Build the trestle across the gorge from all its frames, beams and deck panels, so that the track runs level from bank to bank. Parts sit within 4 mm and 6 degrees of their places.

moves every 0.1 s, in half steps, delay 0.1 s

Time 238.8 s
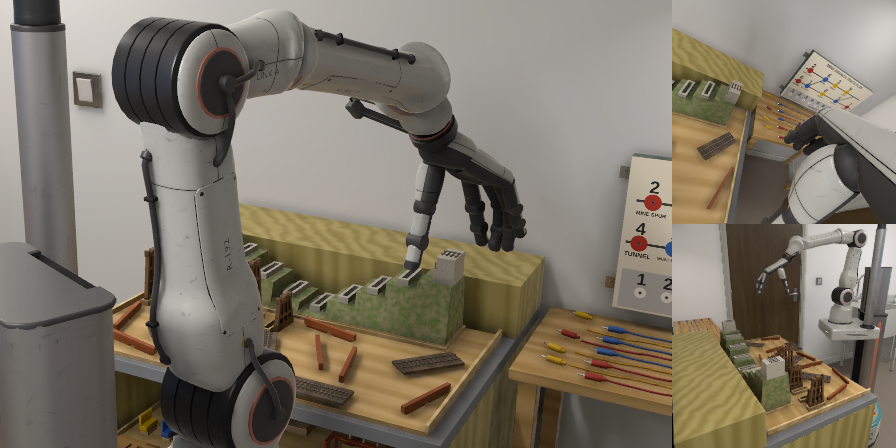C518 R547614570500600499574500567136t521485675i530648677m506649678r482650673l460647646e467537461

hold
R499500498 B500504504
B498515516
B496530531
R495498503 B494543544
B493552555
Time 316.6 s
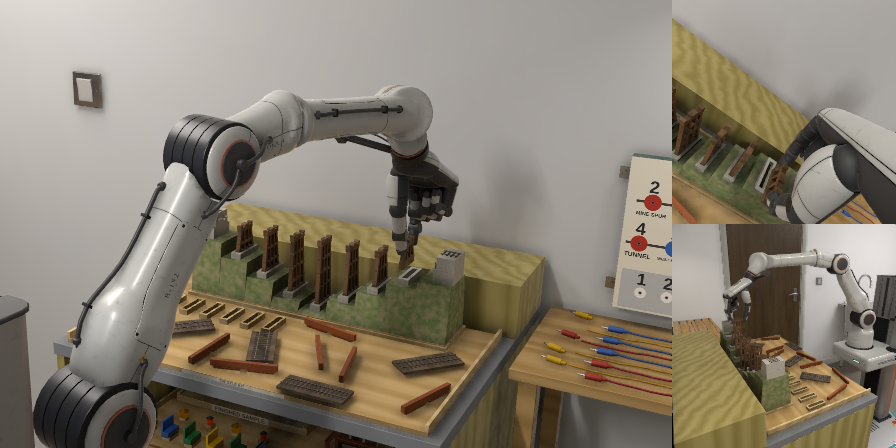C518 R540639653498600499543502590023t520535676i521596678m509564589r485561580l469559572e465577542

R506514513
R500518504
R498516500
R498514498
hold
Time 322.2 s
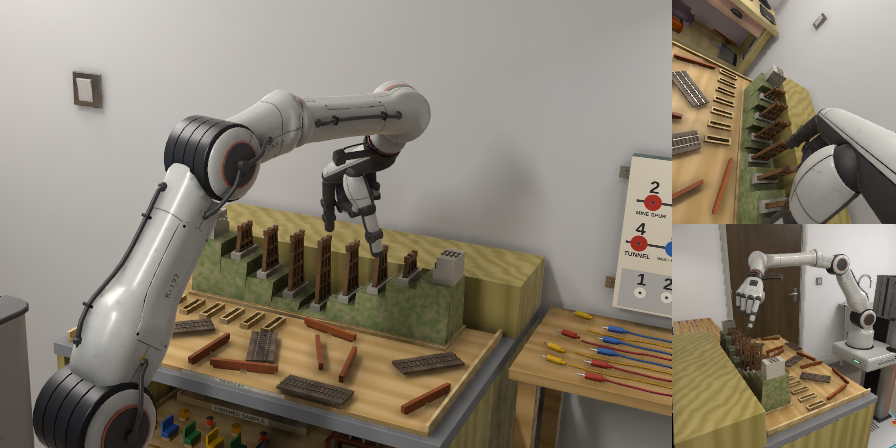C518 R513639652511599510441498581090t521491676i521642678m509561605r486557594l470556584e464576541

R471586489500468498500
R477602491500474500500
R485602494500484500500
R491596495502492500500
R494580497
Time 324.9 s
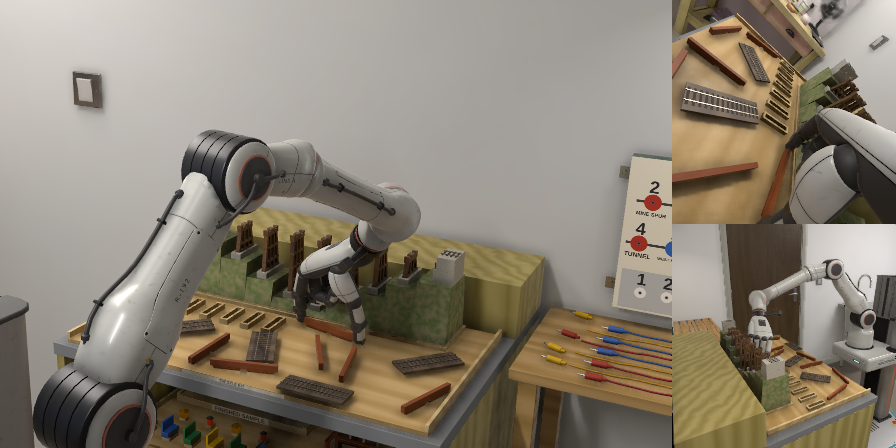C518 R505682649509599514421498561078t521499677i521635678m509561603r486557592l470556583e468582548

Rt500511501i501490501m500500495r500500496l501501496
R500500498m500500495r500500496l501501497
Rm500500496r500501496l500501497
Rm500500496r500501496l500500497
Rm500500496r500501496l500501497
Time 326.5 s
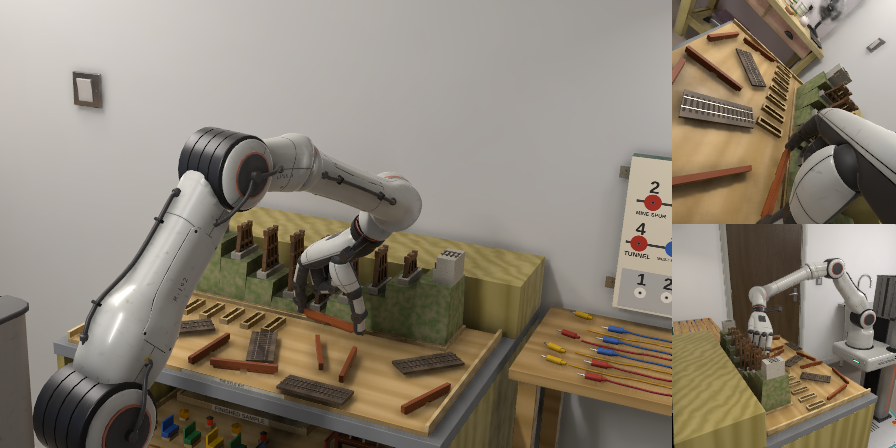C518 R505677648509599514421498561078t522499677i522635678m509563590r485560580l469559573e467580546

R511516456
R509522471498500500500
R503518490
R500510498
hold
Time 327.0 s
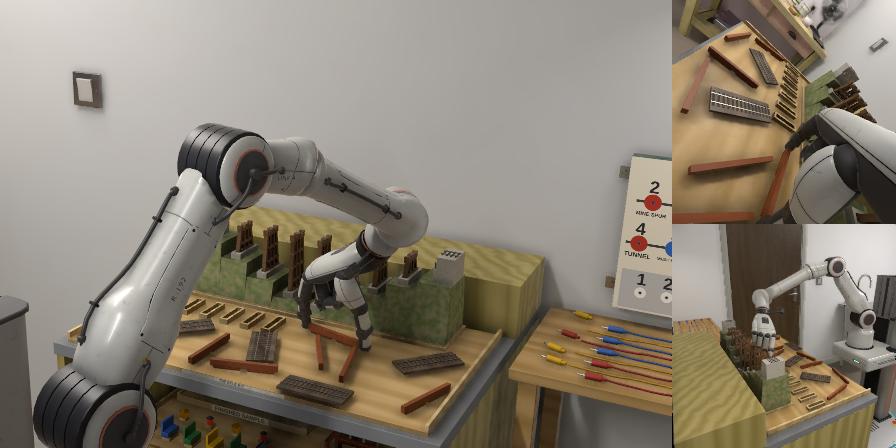C518 R507681641508599514421498561078t522499677i522635678m509563590r485560580l469559573e468579543

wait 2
Rt501505501i500495501
Rt499500500i500499500
Rt500499500i500501500
Rt500498500i500502500
Rt500498500i500502500
Rt500497500i500502500
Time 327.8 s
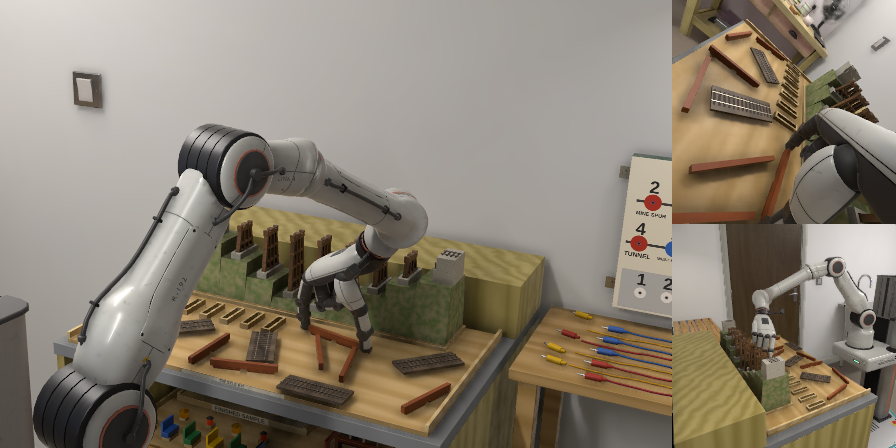C518 R507682641509599514421498561082t521497677i521637678m509563590r485560580l469559573e468579544

Rt500493500i500506500m500499506r500500504l500499502
Rm500499508r500498505l501497508
Rm500500509r501496506l500499506
Rm500500509r500498507l501499503
Rm500500507r500499506l501500502
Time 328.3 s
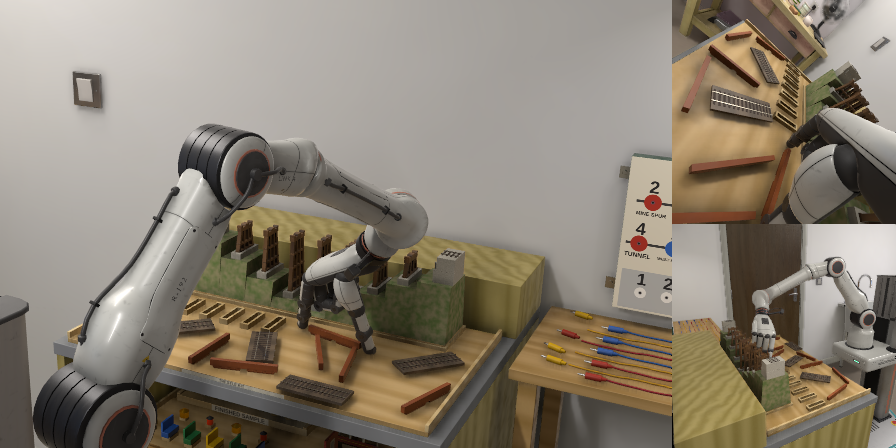C518 R507682641508599514421498561092t521490677i521644678m509562599r486557586l469557579e468579544

Rr500501505l501500502
Rm499500502r500500503l500500502
Rr500500503l500500502
Rm500500501l500500502
R500496498498500502500l501500502
R500488500494500503500
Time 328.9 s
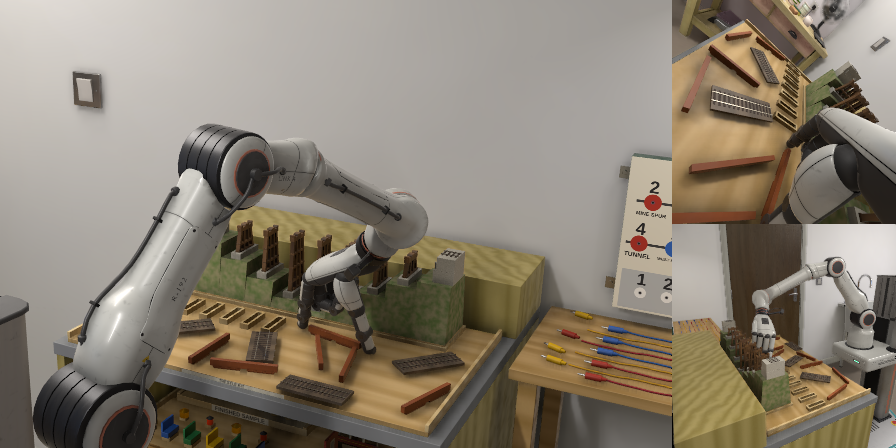C518 R507682641508599514421498561092t521490677i521643678m509562605r486557594l469557582e468579544

R502478502491500505500l501499501
R500466502485500510500l500499501
R500464502483500510500
R500472502485500508500
R500484500491502505500
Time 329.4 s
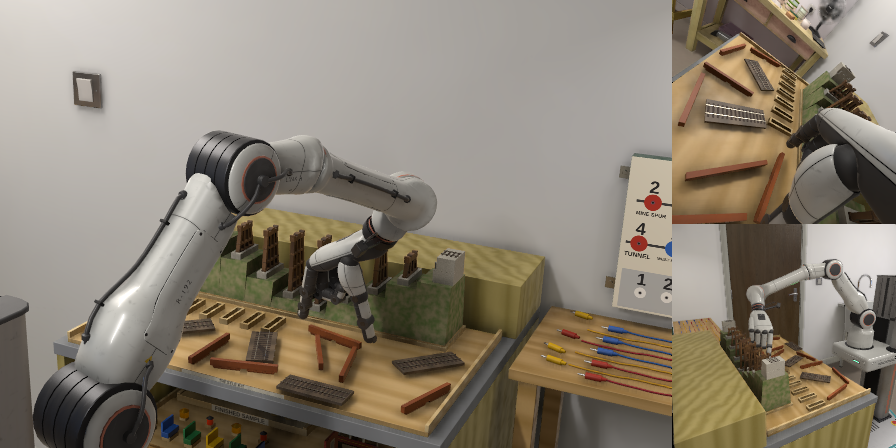C518 R507676641502600504421500561092t521490677i521643678m509562605r486557594l469556584e470582547

hold
hold
hold
Rt500499500i502501500m499500506
Rt500497499i506503499m498501528
Rt500496499i509504499m498530558
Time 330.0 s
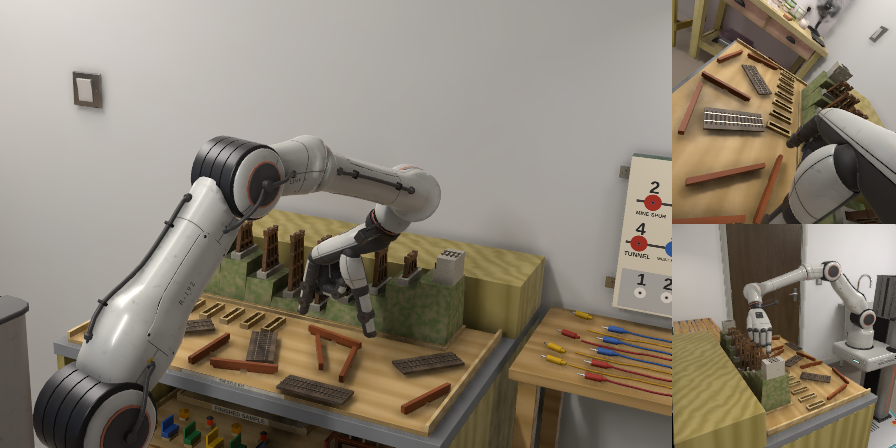C518 R507674641500600499422501562092t521490677i522644678m509562607r486557594l469556584e471584549

Rt500496499i509505499m500576562
Rt500497499i506507498m502573539
Rm502548510
Rm501522500
hold
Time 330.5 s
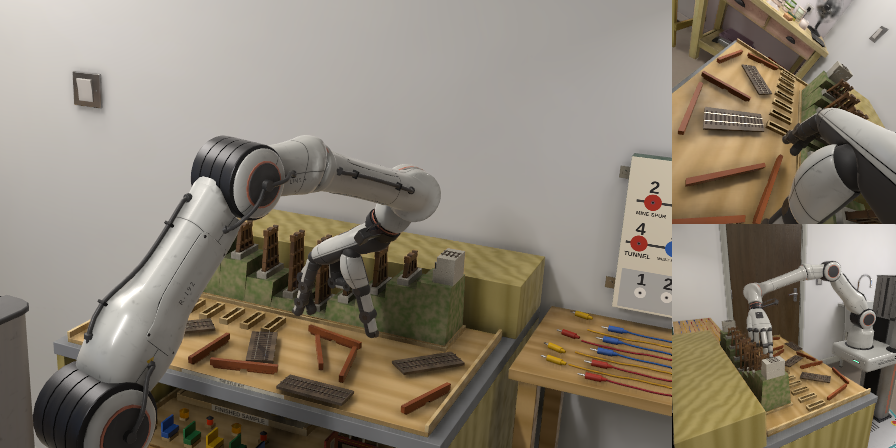C518 R507674641500600499421501562136t521485675i533646678m509638678r486557594l469556584e471584548

hold
hold
hold
R496498498500498500500t500507502i501500500m500499500
R490498497t500512502i501494500m500493500
R481496496500498500500t500516501i500490500m500488500
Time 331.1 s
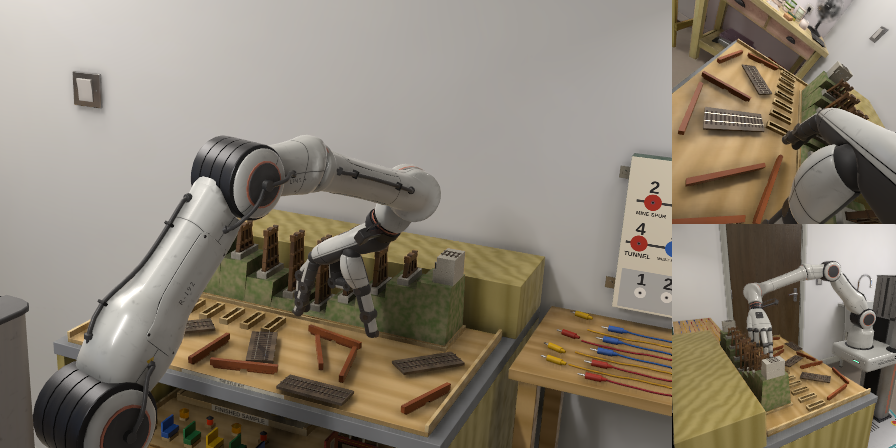C518 R507674641500600499421501562136t521486675i533645678m509649678r486557594l469556584e471584549

R473496495500498500500t500511500i500491499m500489500
R465498492500496500500t500509499i500491499m500489499
R459498491500496500500t500510500i500489500m500489500
R452496490500496500500t500513500i500488500m500488500
R448496490500494502500t500512500i500488500m500488500
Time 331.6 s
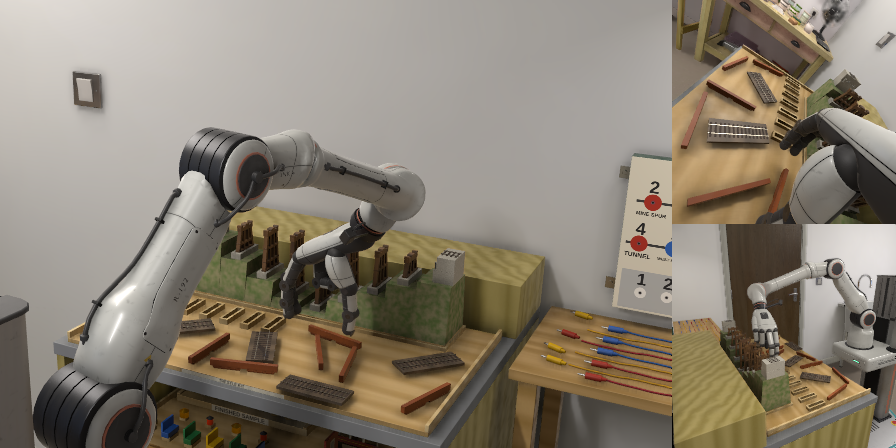C518 R499673640500600499420501559103t521506677i534628678m509631678r486557594l469556584e467580547

R448496490500494502500t500510500i500489500m500488500
R450498490500496500500t500509500i500488500m500488500
R450498490500496500500t500509500i500488500m500488500
R452496490500494502500t500509500i500488500m500488500
R454496489t500509500i500488500m500488500
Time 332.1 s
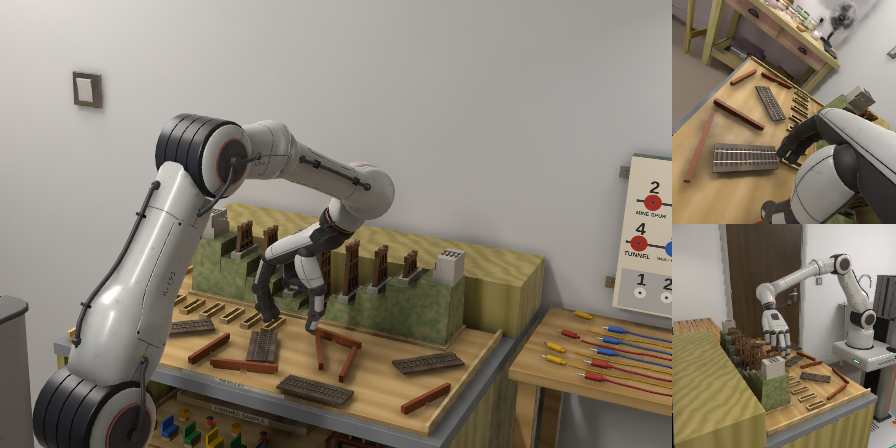C518 R485673637501600499417501556066t521523677i534609678m509611678r486557594l469556584e460575543

R457496491500496500500t500509500i500488500m500488500
R457496491500496500500t500510500i500487500m500488500
R459498491500496502500t500510500i500489500m500488500
R459498491500496502500t500511500i500494500m500495500
R461496493500496500500t500510500i500497500m500495500
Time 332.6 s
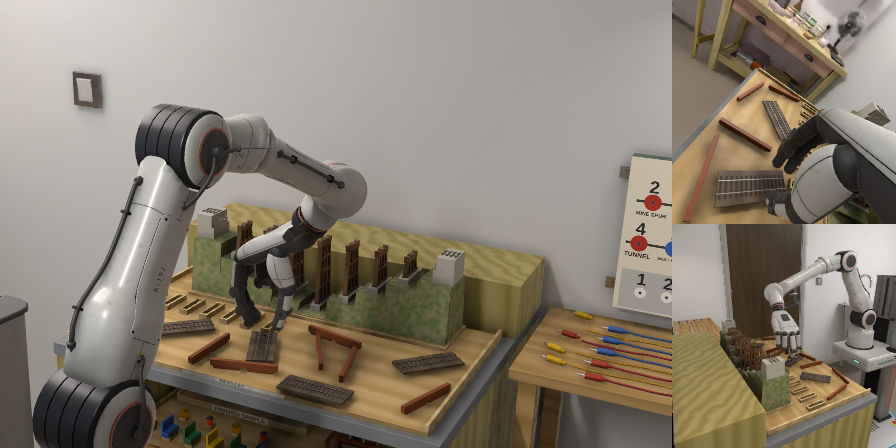C518 R473673635500600500415500552031t521538677i534589678m509591678r486557594l469556584e454572540

R463498492500496500500t500501499i500497499m500498499r500500499
R465498492500496502500t500504499i500496499m500494499r500501497l501500498
R469500492500496502500t500501500i500499500m500499500r500501500l501500500
R471498493t500505500i500499500m500499500r500500499l501500500
R473498493500498500500t500508498i499498499m500498499r500500496l500501497
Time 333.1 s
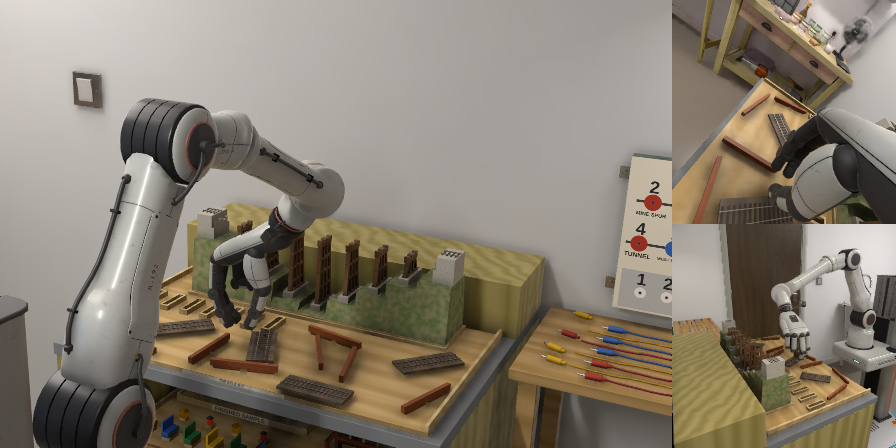C518 R464673634500600500413500549017t522547676i534584678m509585677r486557592l470556583e450569537

R477500493500498500500t499500500i500501500m500500501r500500501l500500501
R481502494500498500500t500497501m500501501
R483502494500498502500l500500502
R485500496500498502500l500500501
R488500497
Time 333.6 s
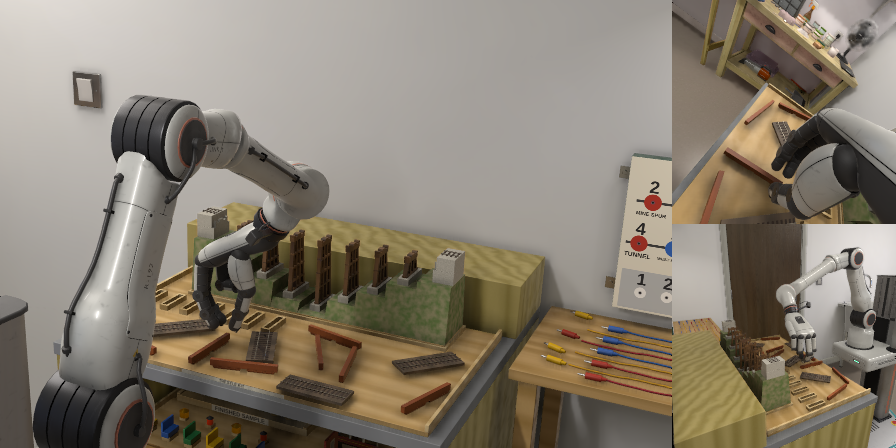C518 R457673633500600499412500547017t521547677i534585678m509586678r486557594l470556584e448568536

R492502497
R494502497
R496502497500498500500
R498502496
R498502496
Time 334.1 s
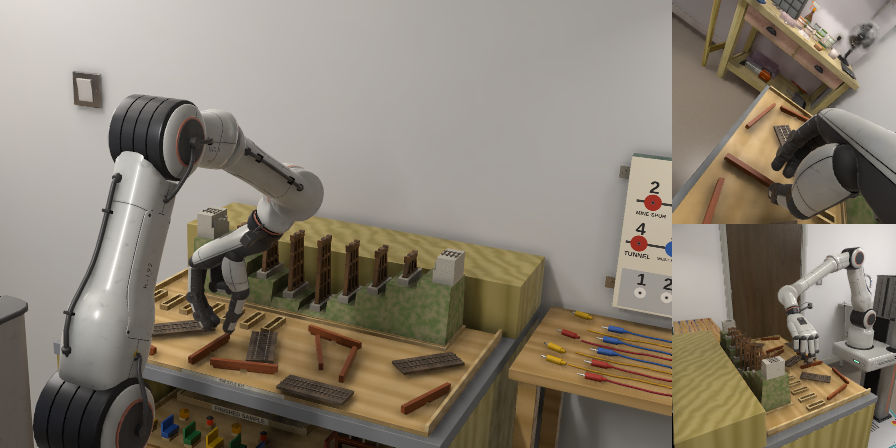C518 R455674632500600499411500546017t521547677i534585678m509586678r486557594l470556585e447568536

hold
R500500498
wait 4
R500500498
hold
hold
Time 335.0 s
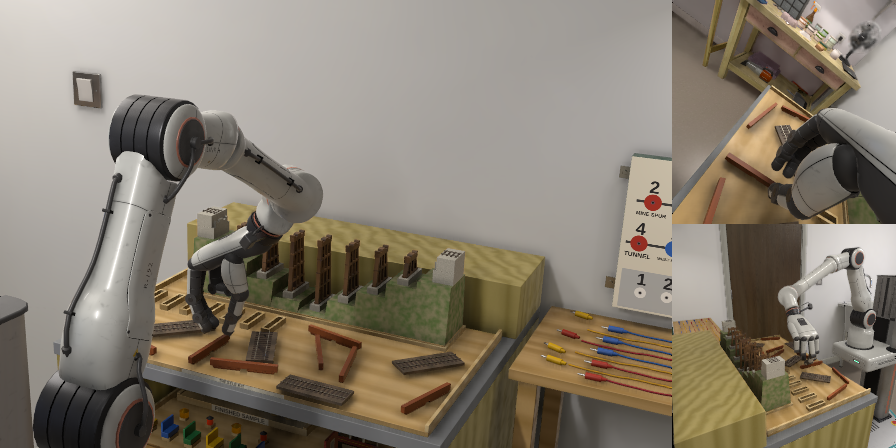C518 R455675632500600499411500546017t521547677i534585678m509586678r486557594l470556585e447568536

hold
R500508496
R500520496500502500500
R502524498
R502522498t500504500i500498501m500497500
R500514498t500506500i500496501m500494500
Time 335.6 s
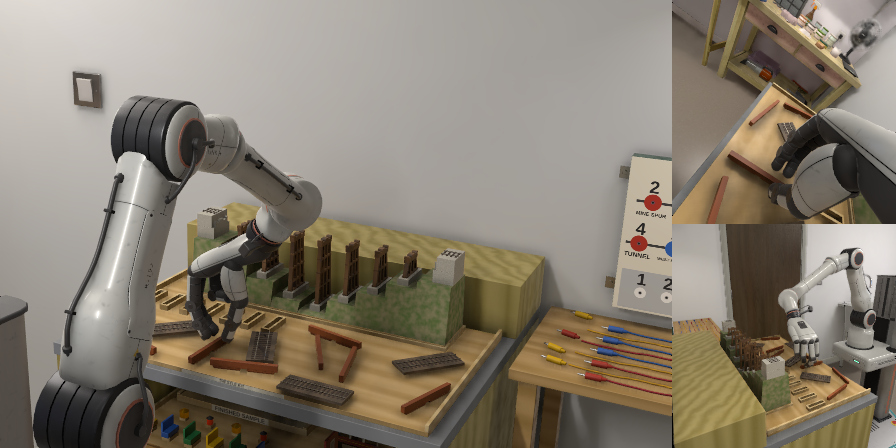C518 R455679632500600499412500547017t521547677i534585678m509586678r486557594l470556585e448569537

R500506498t500506500i500495500
Rt500505500i500493500m500494500
Rt500505500i500493500m500494500
Rt500501499i500498499m500499499
Rt501509497i499496498m500497498r500500498l501500498
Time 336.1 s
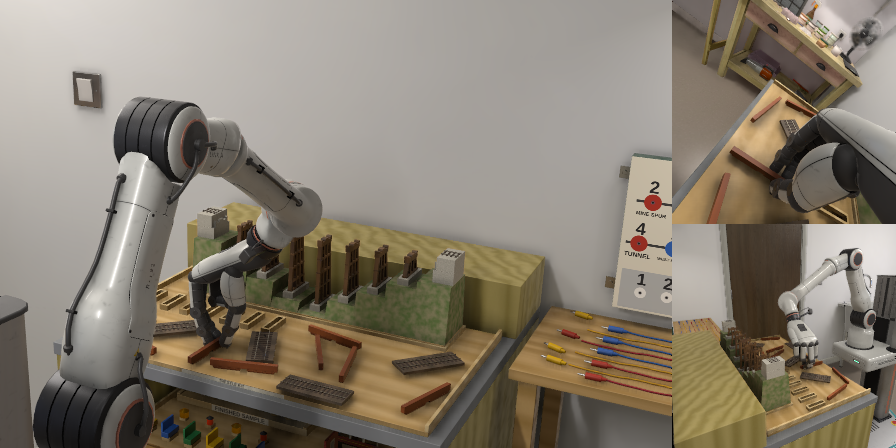C518 R455681632500600499412500547005t522553678i534579679m509579679r486557594l470556585e448569538

Rt501517494i498493497m500494496r500500496l501500496
Rt502522492i498490496m499490495r500500496
Rt502520493r500500496l501501496
Rt502520493i498489496m499490495r500500496l501501496
Rr500500496
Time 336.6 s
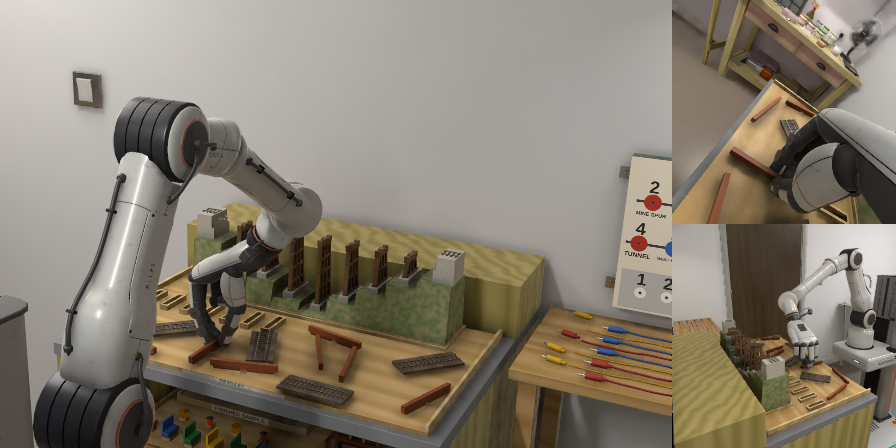C518 R455681632500600499412500547003t521555676i534578678m509579678r486557589l470556581e448569538

R500490498r500501496l500501497
R500482498i497490496r499501496l500501497
R500474496
R500474496r499501496l500501497
R500482498
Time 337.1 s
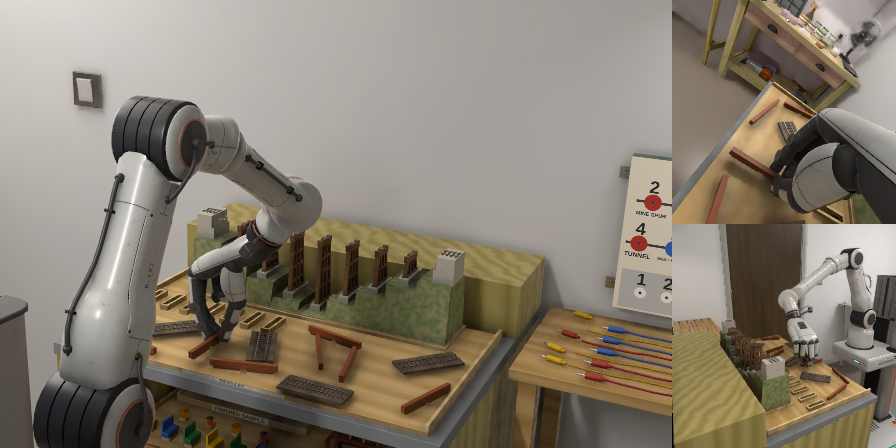C518 R455678632500600499412500547003t521554676i534578678m509579678r486558583l470558575e447569537

hold
Rr500502499l500501499
hold
R502498500
R503490508500508500500r500502499
R504482516500516500500
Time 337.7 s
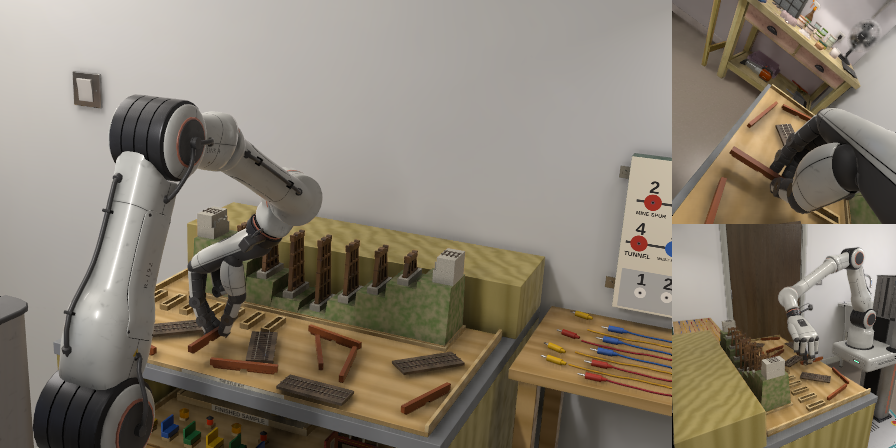C518 R455676632500600499412500547003t521554676i534578678m509579678r486560580l469560573e447568536

R505474528502526500500
R507468537502534500500
R507464539502536502500
R507464541502538502500
R507464541502538500500
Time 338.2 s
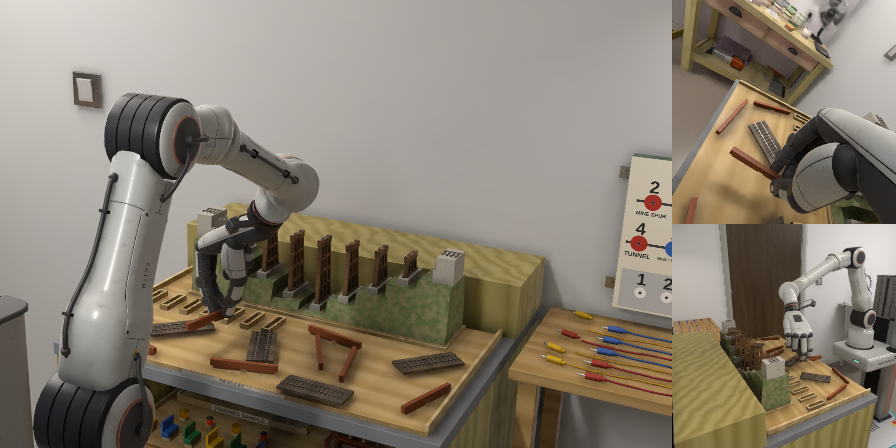C518 R456669641499600499426500568003t521554676i534578678m509579678r486561579l469560572e446567534

R507464541504536500500
R507464539504536500500
R507464539504538500500
R507464541504538500500
R507464541504536500500
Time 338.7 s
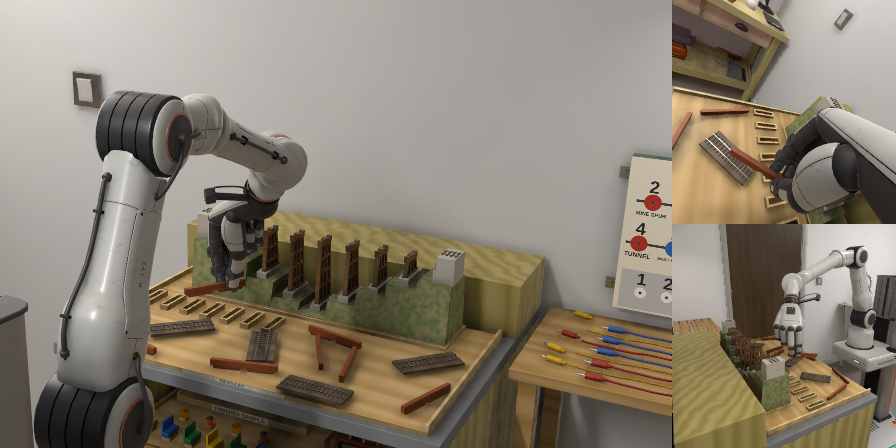C518 R458660653498600500454499589003t521554676i534578678m509579678r486561579l469560572e443566533

R507462541504536498500
R509464539502538498500
R507462541502538500500
R507464541504538500500
R507464541504538498500
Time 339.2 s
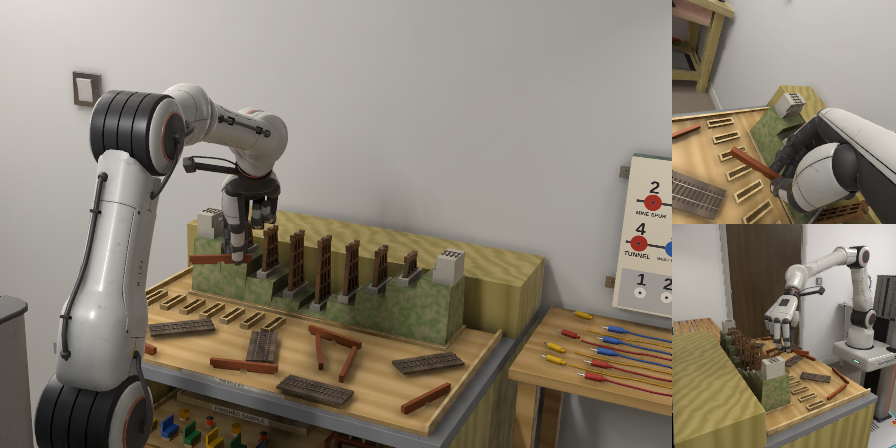C518 R460651665498600501488498599003t521554676i534578678m509579678r486561579l469560572e441567534

R507464541502538498500
R507464541502536498500
R509466541504536498500
R509468541504538498500
R507472539502538498500
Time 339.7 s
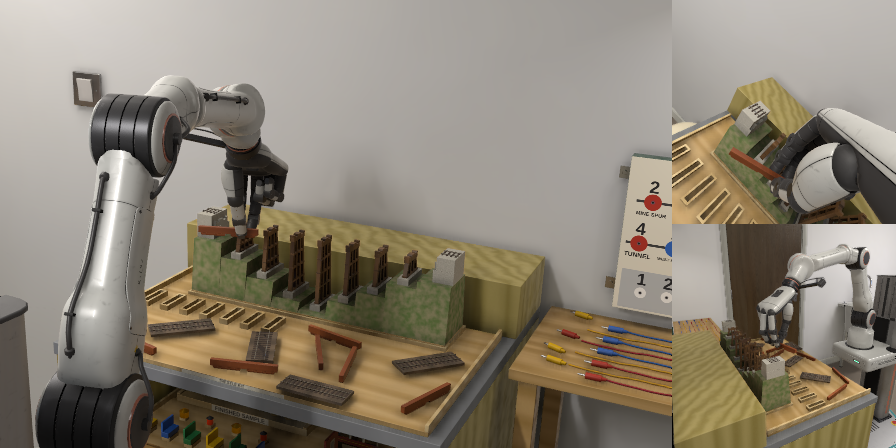C518 R462642677500600503522497597003t521554676i534578678m509578678r486561579l469560572e439569540

R506484532500530498500
R505494522502520498500
R503498510502510498500
hold
hold
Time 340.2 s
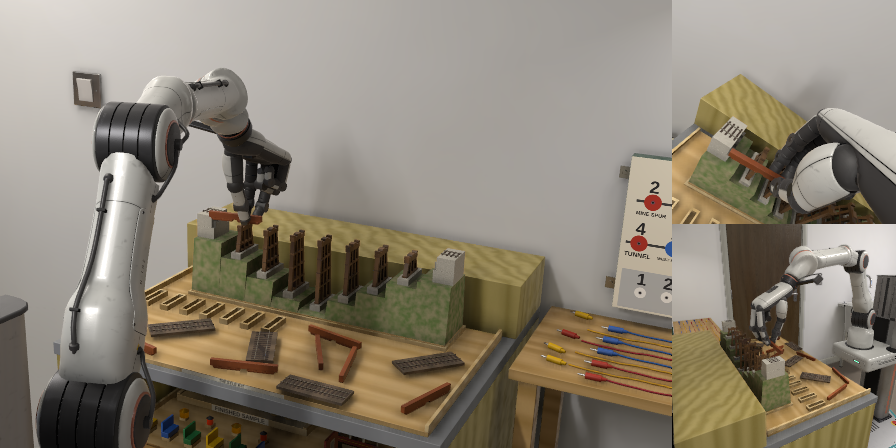C518 R463639685501600504545496589003t521554676i534578678m509578678r486561579l469560572e438572547

hold
hold
R502498498
hold
R503498496
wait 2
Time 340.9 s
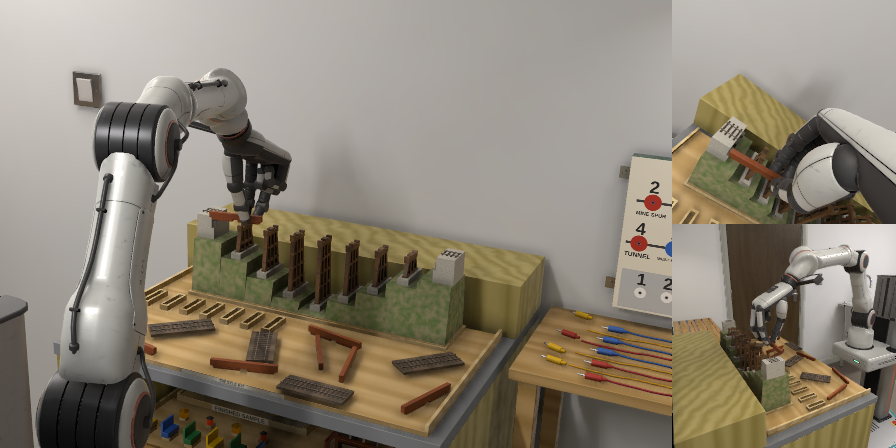C518 R464639685502600504545496589003t521554676i534578678m509578678r486561579l469560572e438572547

hold
R505496509500502500500
R513496523t503520493
R518502534500502502500
R521504538500504502500
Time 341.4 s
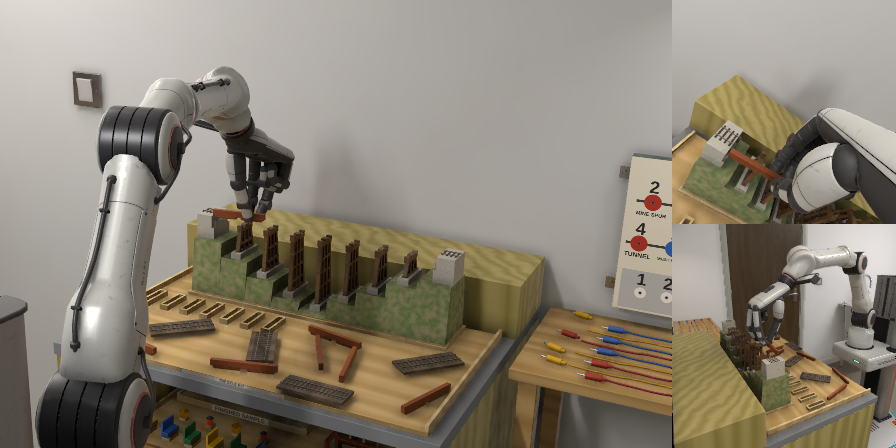C518 R465639688501600504546496589003t521554676i534578678m509578678r486561579l469560572e439574550

R518502532
R513504523502502500500
R507508511
R504510503
R502512502
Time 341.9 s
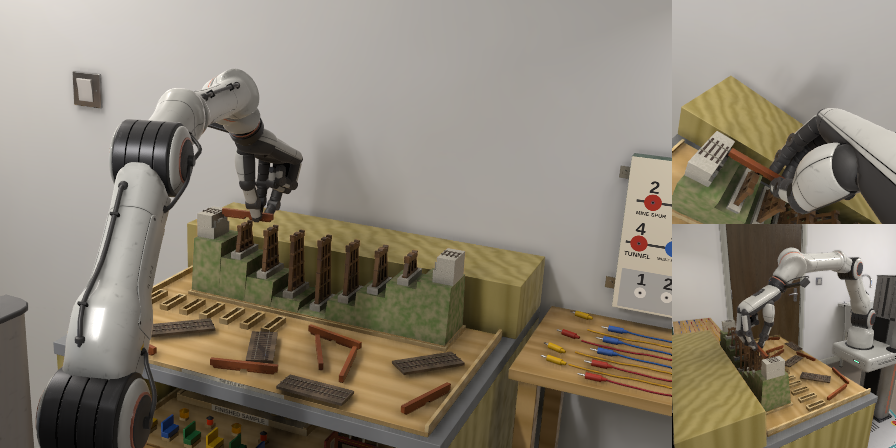C518 R469641696501600504547496588003t521554676i534578678m509578678r486561579l469560572e441581559

R502512504
R502510504
R502506502
R502506498
R500506496
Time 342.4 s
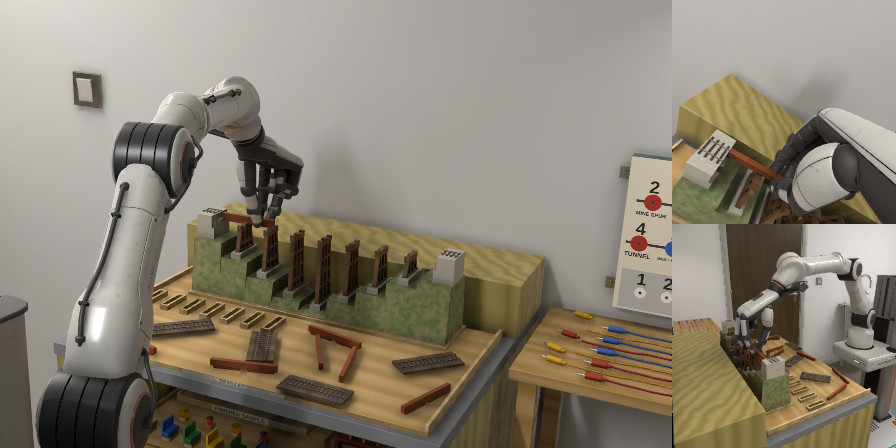C518 R469644697501600504547496588003t521554676i534577678m509579678r486561579l469560572e441582560

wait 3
R502498498t503515495i498492497m500493497
R502496498t501505498i499497499m500497499
Rt500499500i500501500m500501500
Rt500499500i500502500
Rt500499500i500502500m500502500
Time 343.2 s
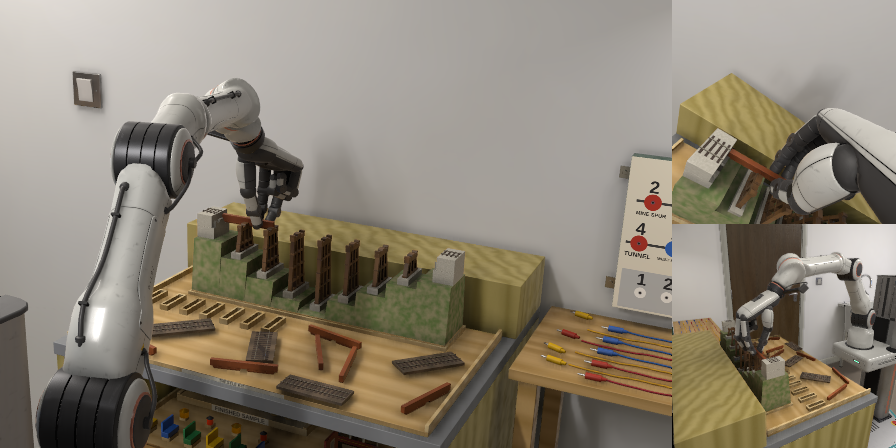C518 R469645697501600504547496588005t521552677i533578678m509579678r486561579l469560572e441581560

Rt500498500i500502500m500502500
Rt500495500i500506500m500506500r500499502l500499502
Rm500504500r500500505l500500504
Rr500497508l500499505
Rr500498504l501497508
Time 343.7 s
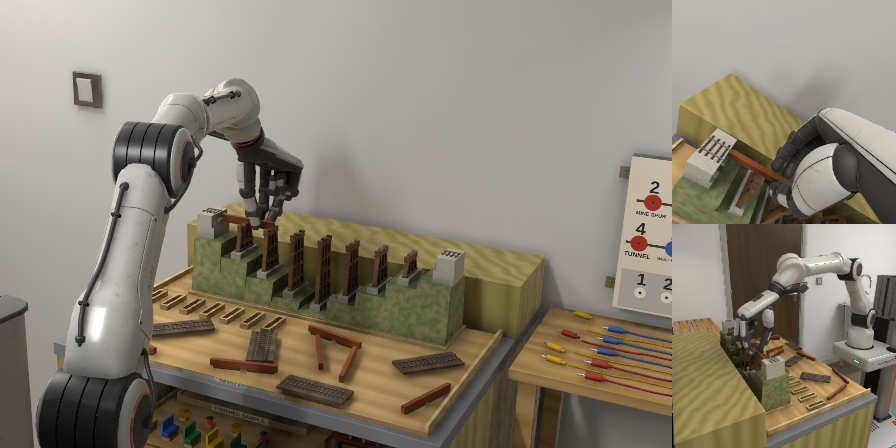C518 R469645697501600504547496588016t521548677i533584678m509585678r486561582l468559574e441581560

R502488496r500496506
R500476496r500497505l501499503
R488464487500508500500l501500502
R473460475500518500500r500500503l501500502
R455474465500526500500r500501502
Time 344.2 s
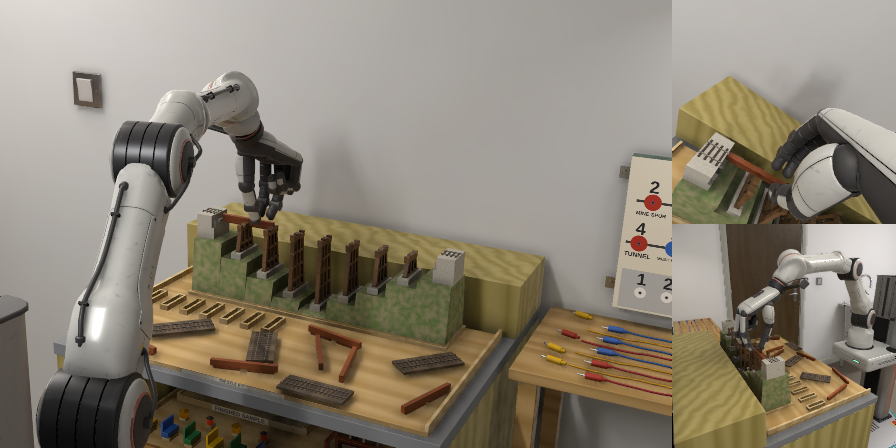C518 R468641696501600504549496587017t521547677i534585678m509585678r486556591l469556582e440581559

R444496456498532500500r500501502l500499502
R436516453498536500500
R436524453498536498500
R438526453496536500500
R436528451496538500500
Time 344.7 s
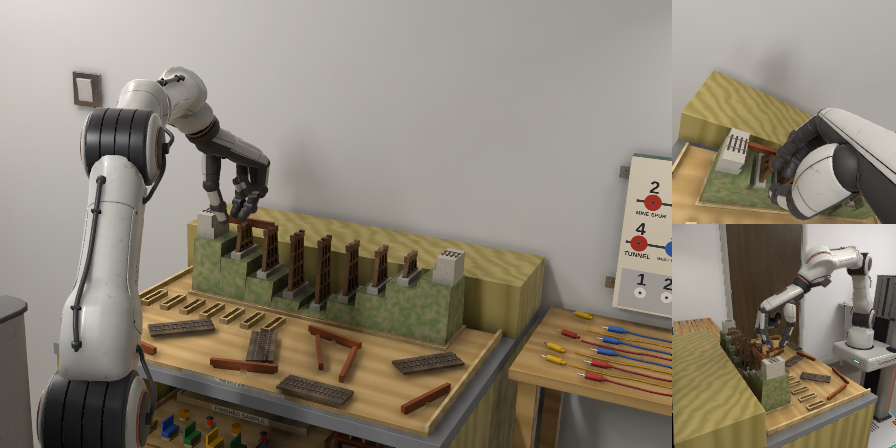C518 R453640685502600504573496569017t521547677i534585678m509585678r486557594l469555585e432575552

R438526451496536500500
R438528451496536500500
R438528451496538502500
R438530453496536502500
R436530451496536500500
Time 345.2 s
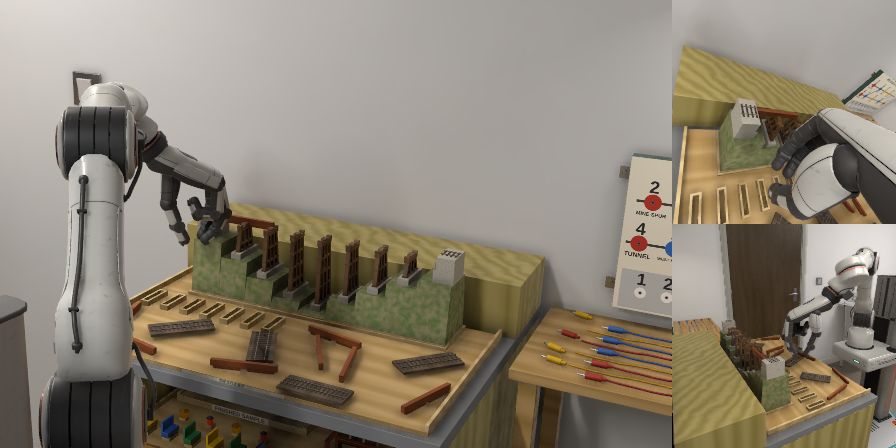C518 R436648673502600503592497539017t521547677i534585678m509585678r486557594l469555585e424575551

R436528451496538500500
R436528451496538502500
R438530451496536502500
R440538451496536502500
R440552453496536502500
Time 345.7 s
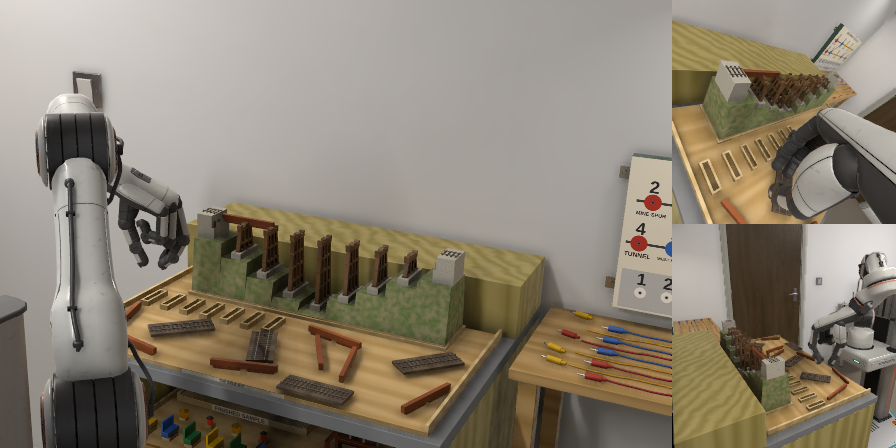C518 R419656660502600502600498505017t521547677i534585678m509585678r486557594l469555585e416578554

R449564460496530502500
R462572470496522502500
R480564482498512502500
R493542493
R499518494
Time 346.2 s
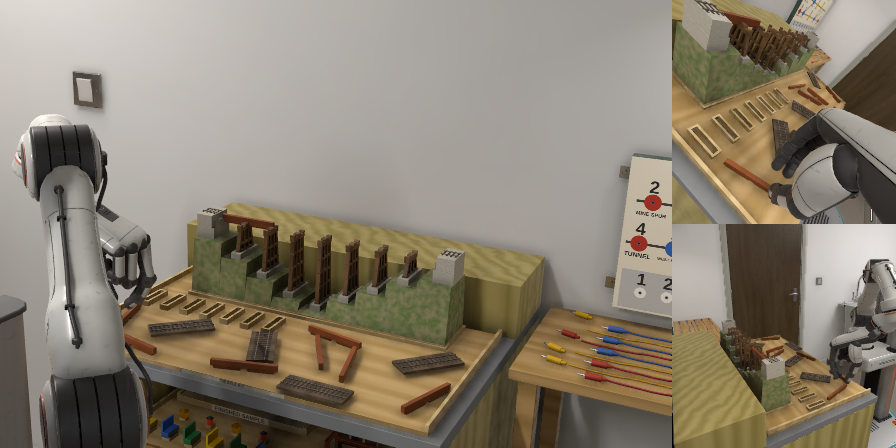C518 R408672652501600500598499482017t521547677i534585678m509585678r486557594l469555585e410583558

R502504496
hold
hold
R500508498498502500500
R500520498
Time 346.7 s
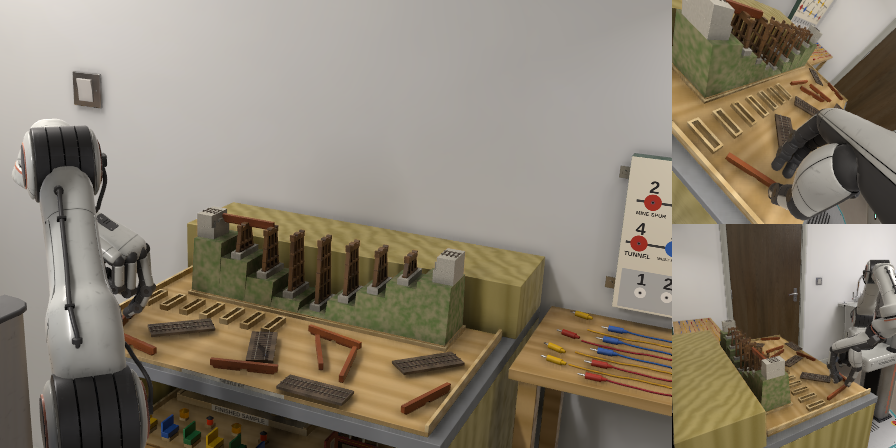C518 R407675651500600500598500482017t521547677i534585678m509585678r486557594l469555585e410584559

R500526498
R502522498t500503500i500497500m500496500
R502514498t500505500i500495500m500494500
R502504498t500505500i500495500m500494500
R500498498t500505500i500495500m500494500
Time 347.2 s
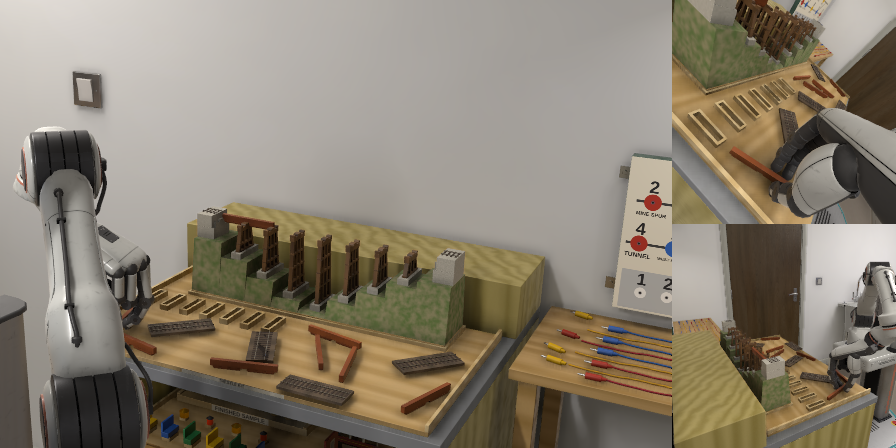C518 R407681651500600499598499481010t521550677i534582678m509581678r486557594l469555585e409586561

R500498498t500505500i500495500m500494500
Rt500500499i500494500m500499499
Rt501508497i499497498m499496497r500501499l501501499
Rt502516495i498495497m499493496r500500496l501501496
Rt503523492i498493496m499490495r500500496
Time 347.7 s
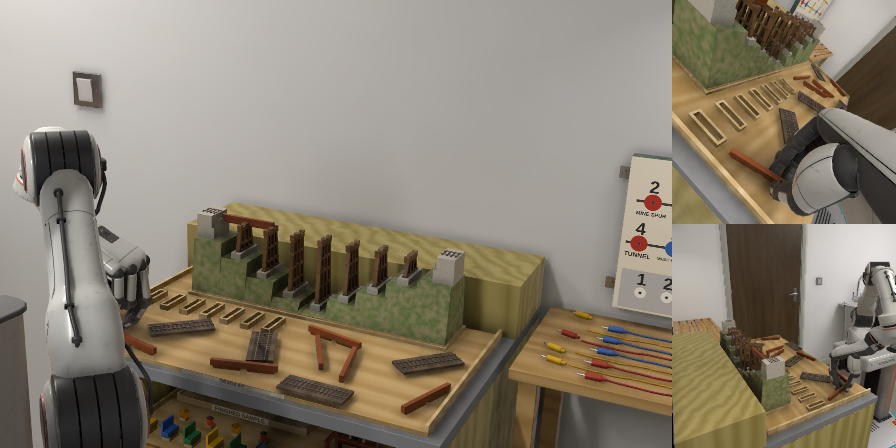C518 R407681651500600499598499481004t521552676i534577678m509577678r486557593l470556584e409586561

Rt502520493r500500496l501501496
Ri498490496r500500496l501501496
R502496498r500500496
R502490498r499501496l500501497
R502482498i498491497r499501496l500501497
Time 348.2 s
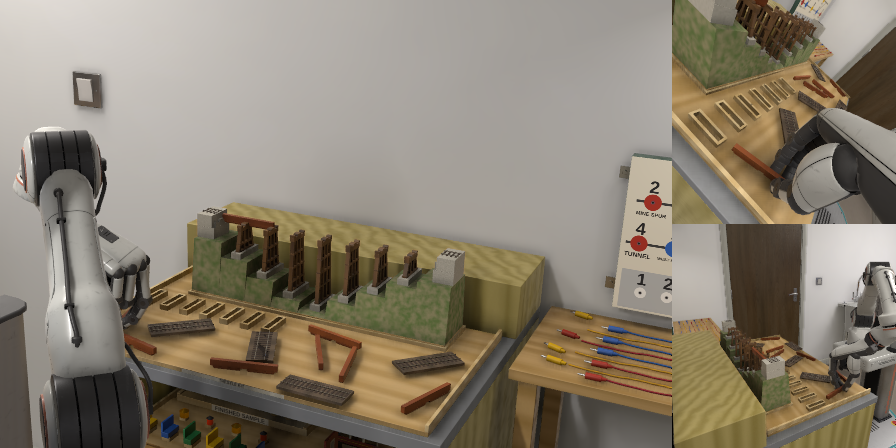C518 R407681651500600499598499481003t521554676i533578678m509577678r486557586l470557578e409586561

R500476498
R500474498r500501496l500501497
R500482496
Rr500502498l500501497
R502498498
